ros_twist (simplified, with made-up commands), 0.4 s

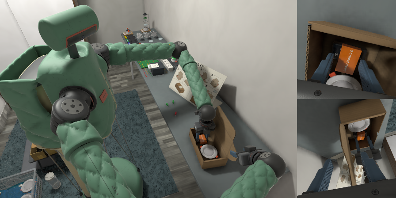R 801 -234 208, -11 71 -69, -99 -15 0, 56. L 693 -21 52, 0 0 -100, 99 16 0, 50. Base. Camera 424 -737 989, -5 76 -65, 100 2 -5

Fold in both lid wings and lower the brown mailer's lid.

right_twist: {linear: {x: 0.000, y: -0.002, z: 0.000}, angular: {x: 0.00, y: 0.00, z: 0.00}}
right_gripper: {position: 0.056}
left_twist: {linear: {x: -0.051, y: 0.050, z: 0.160}, angular: {x: -0.29, y: -0.04, z: 0.00}}
left_gripper: {position: 0.050}
cmd_vel: {linear: {x: 0.000, y: 0.000}, angular: {z: 0.000}}
